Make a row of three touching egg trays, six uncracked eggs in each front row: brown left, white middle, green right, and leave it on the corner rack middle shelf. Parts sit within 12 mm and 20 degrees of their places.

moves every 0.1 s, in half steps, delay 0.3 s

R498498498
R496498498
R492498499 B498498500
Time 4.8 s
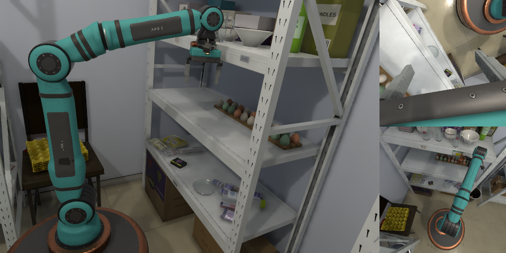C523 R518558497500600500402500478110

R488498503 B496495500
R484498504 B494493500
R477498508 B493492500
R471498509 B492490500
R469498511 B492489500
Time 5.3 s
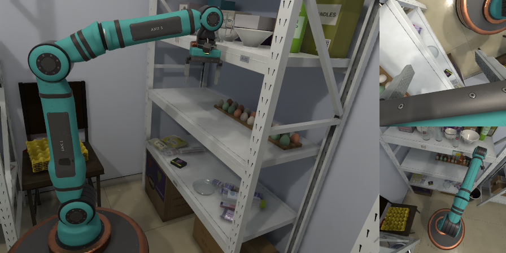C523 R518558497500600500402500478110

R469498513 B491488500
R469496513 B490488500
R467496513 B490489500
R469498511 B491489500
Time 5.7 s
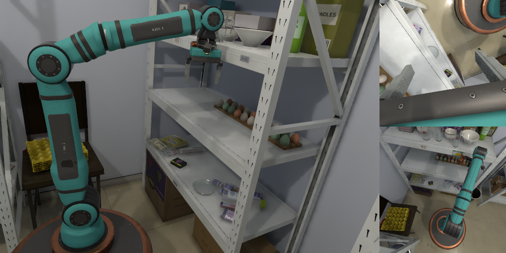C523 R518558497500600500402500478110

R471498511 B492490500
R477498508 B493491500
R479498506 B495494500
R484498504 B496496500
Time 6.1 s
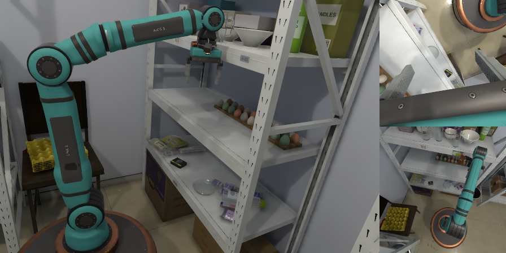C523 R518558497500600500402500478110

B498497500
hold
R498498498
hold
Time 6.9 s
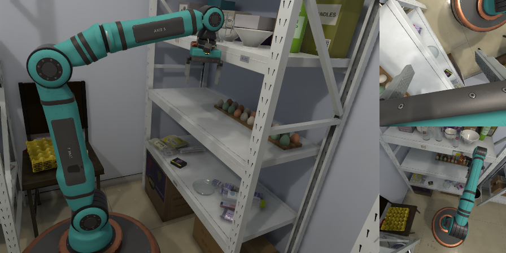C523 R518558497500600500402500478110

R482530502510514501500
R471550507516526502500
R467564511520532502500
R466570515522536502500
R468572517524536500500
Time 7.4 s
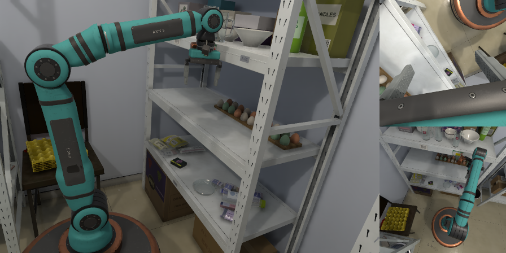C523 R517560497500600502402500482110

R474572520524536498500
R480570522522538496500
R488568525522538496500
R495564528523538494500
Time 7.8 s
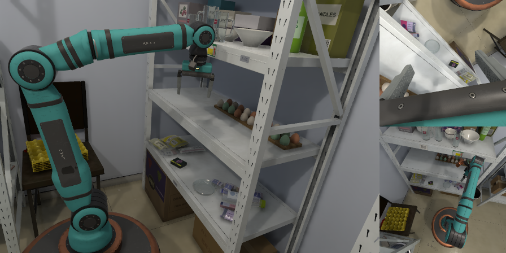C523 R512571500500599513400500501110

R505562533523536492500
R515558538521536490500
R532554545521536490500
R549548553521538490500
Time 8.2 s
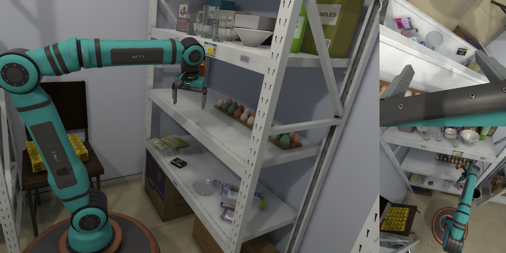C523 R508586505508596528404500527110

R565538560521538488500
R576530565519536486500
R584518568518536484500
R590508571518536484500
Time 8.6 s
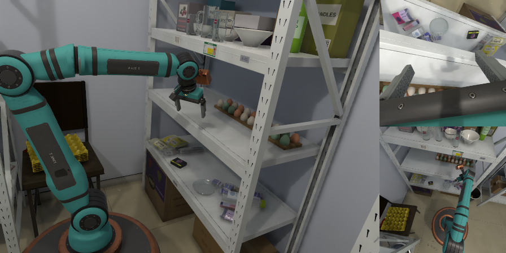C523 R513596513521591537413500549110

R594498573518536482500
R598492573516536481500
R600486574516536479500
R598480571514534479500
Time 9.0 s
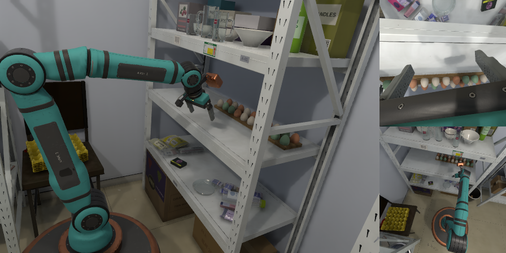C523 R528601526538584540427500568110

R581478560512528481500
R560480544507520487500
R534484523505512490500
hold
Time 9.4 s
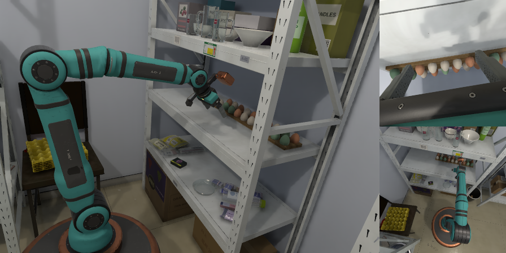C523 R545599539555574537445500583110

hold
hold
R498498500
R502500502500500502500
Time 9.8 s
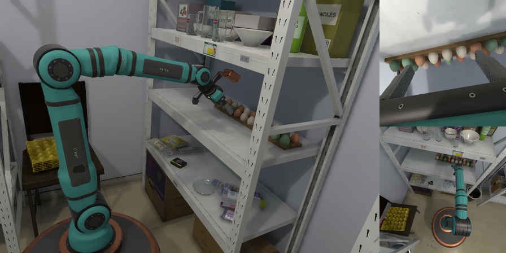C523 R553597545563569534453500588110

R513512511495500508500
R528528523493500513500
R548550541488500523500
R563564554485500529500
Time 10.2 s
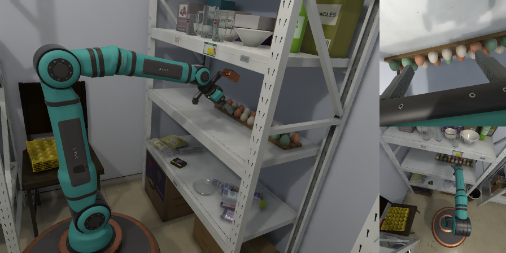C523 R553597546564569534453500588110

R571572561483498533500
R573574561483498533500
R569568557483500531500
R567562555485500527500
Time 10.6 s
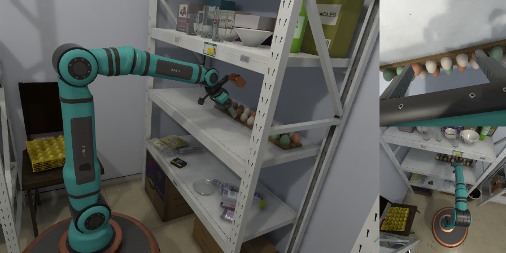C523 R561605552554579529453500588110

R562552548490500521500
R556542541493500515500
R549526531495500510500
R542512524
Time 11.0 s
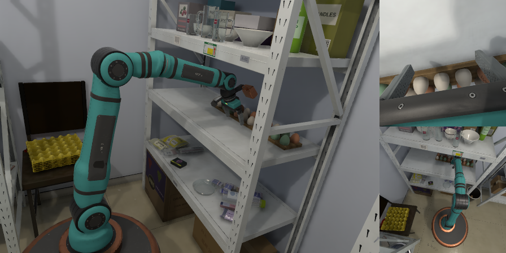C523 R574618564537591520453500588110

R536502519
R535498517
R536496519
R540498520
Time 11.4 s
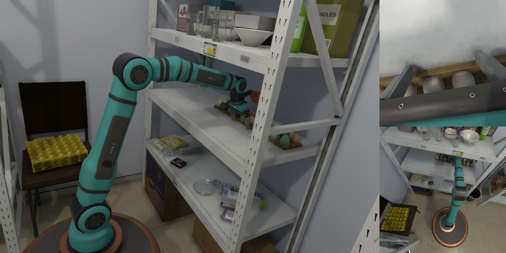C523 R584625571530594516453500588110

R538498520
R535498517
R523496510
hold
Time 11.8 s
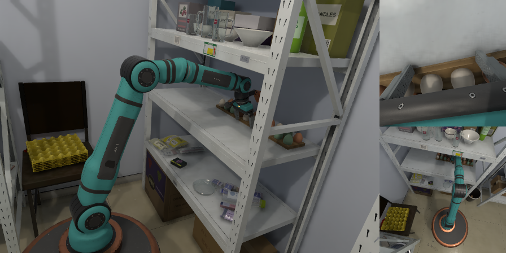C523 R590625574529594516453500588110

hold
R500496500
hold
R496496498
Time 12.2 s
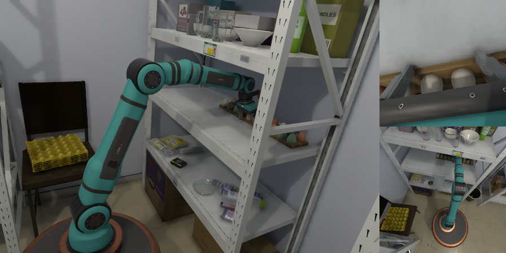C523 R595625576529594516453500588110

R483486492503498494500
R461474484505494492500
R424464477505482492500
R396464476502468496500
R377472478500460498500
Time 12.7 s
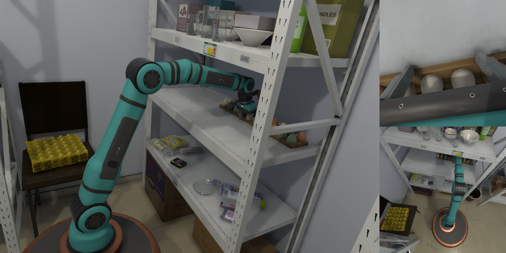C523 R594625576530594516453500588110

R373482482496456500500
R371490486496456502500
R371494488494456501500
R370498490494456501500
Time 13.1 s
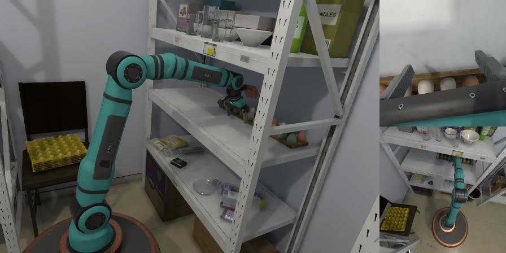C523 R575619572530593524436501577110

R368502490492456501500
R368506490492456501500
R368506490492456499500
R370508490492458499500
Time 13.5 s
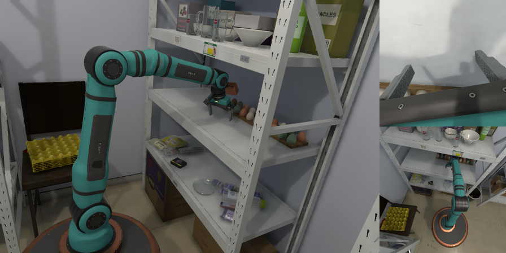C523 R552618570523594527417504556110

R370510492490458499500
R370512492490456497500
R368512492490456497460
R368514492492456495460
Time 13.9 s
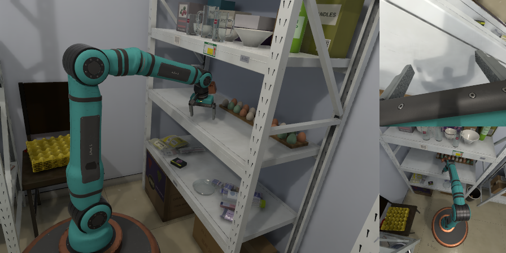C523 R528620569516595527405507531110

R370516492492458495460
R372520494492458495461
R372520494492458495500
R372522496493456493500
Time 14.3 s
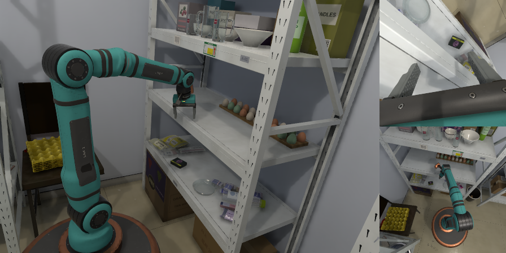C523 R504623567512596525401512503076

R370524496493456491500
R372528496493456491500
R372530496495458491500
R374532498495458491500
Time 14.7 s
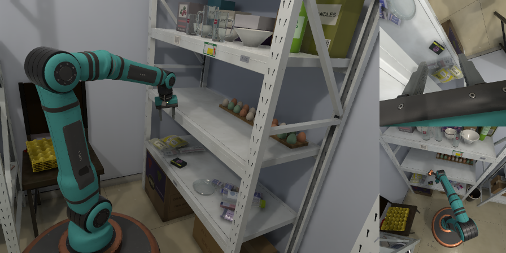C523 R481627566510597523404516476048

R374534498497458490500
R375536500497458490500
R375538502499458490500
R377542502499458490500
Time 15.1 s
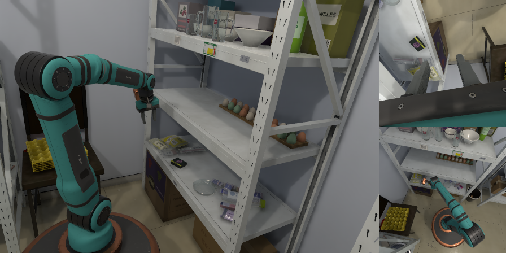C523 R461632566511597523414520454048

R379544505499458488500
R379546505501458488500
R379548507501460490500
R379550507503460490500
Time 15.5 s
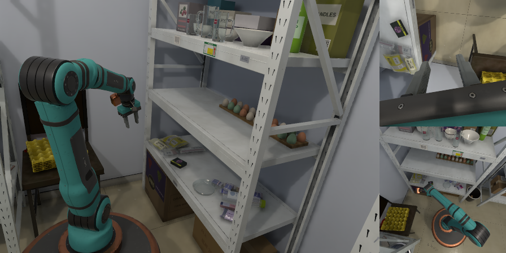C523 R436641566512596524434526430048

R381552509503460490500
R381554509505458488500
R382556511505458490500
R382558511507460491500
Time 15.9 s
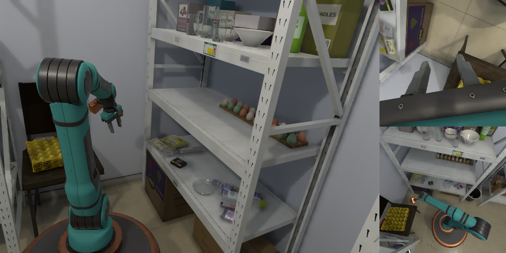C523 R414650567514595528456531416048

R382560513509460491500
R382562513509460491500
R384562513509460493500
R384564513509462493500
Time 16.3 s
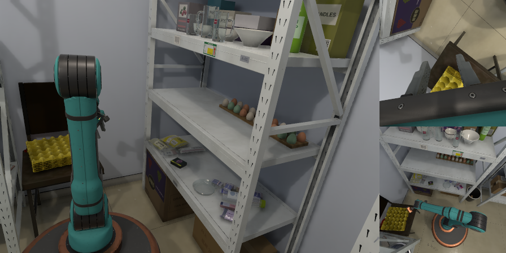C523 R393660569513593535481537409048

R384566513511462493500
R384568515511462495500
R386568515513460495500
R388570516512460497500
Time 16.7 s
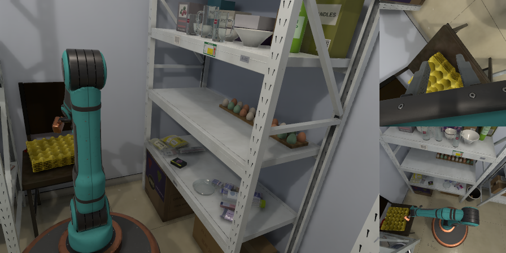C523 R372672572509590543506542410048

R388572516512460497500
R388572516510460499500
R392570514508462499500
R411558510504468500500
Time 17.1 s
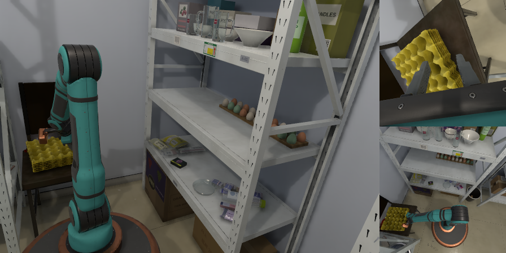C523 R354683574502587550527548416048

R435544508502474502500
R463522505500484502500
R484508502
hold
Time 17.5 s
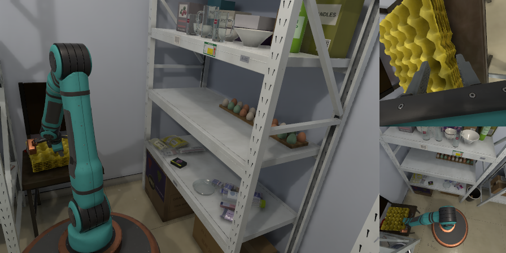C523 R334697577491584553547551428048

hold
hold
hold
hold
R502496500
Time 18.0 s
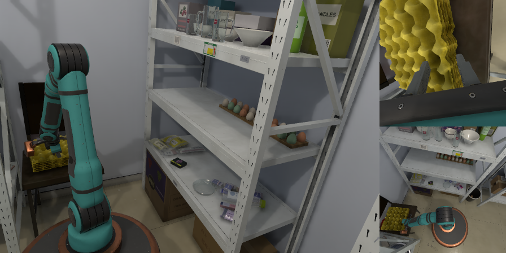C523 R330699577487584553551551431048

R504496500
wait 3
R501512514
R499528530
R496542538
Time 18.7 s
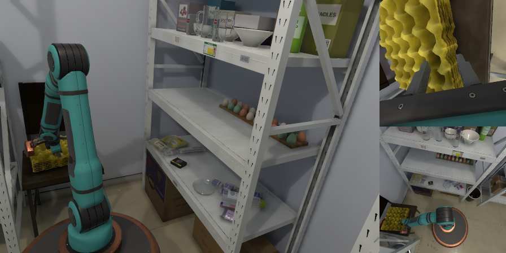C523 R330699577487584553551551431048

R495542534
R495538528
R496532524
R498520516
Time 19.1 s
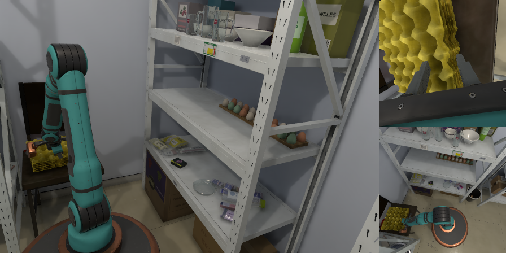C523 R330703582487584553551551430048

hold
hold
R502496498502500500497
hold
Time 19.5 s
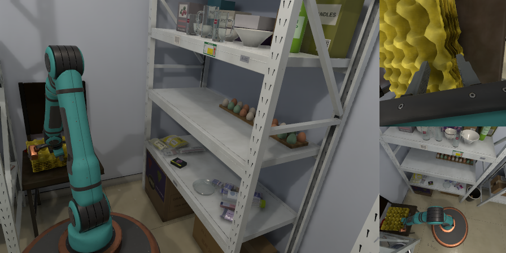C523 R329710586487584553551551431048

R500498500500500500497
hold
R502498500500500500497
hold
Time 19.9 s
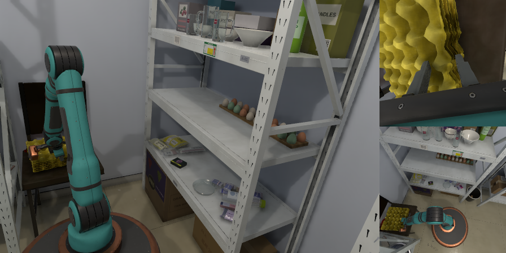C523 R329710586487584553551552431045

R502498498500500500497
hold
R500496498500500500497
hold
